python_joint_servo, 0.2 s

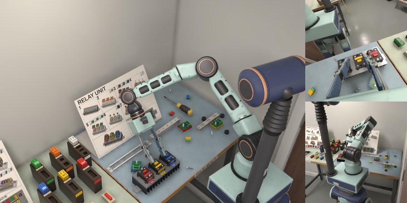R joints 9 60 58 88 -17 90 -129, 334 249 119, -70 -1 -71, -2 100 0, 52. Torso joints 365. Base. Camera -496 985 1382, 58 -49 -65, -62 -78 4
arm.servo_j([0.149, 1.044, 1.007, 1.528, -0.294, 1.564, -2.246])
arm.gripper.move(0.052)
torso.move(0.365)
base.move(0.000, 0.000, 0.000)

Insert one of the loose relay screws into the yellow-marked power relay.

arm.servo_j([0.326, 0.976, 1.009, 1.611, -0.196, 1.484, -2.179])
